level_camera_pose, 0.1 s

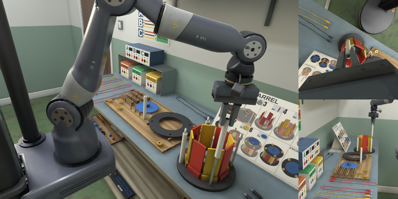R 247 306 481, 0 100 0, -99 0 12, 16. Base. Camera 605, 2 45 89, 100 -4 0
R562576370500600500401500512016 B500500500

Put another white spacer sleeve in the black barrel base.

R562587370500600500401500512000
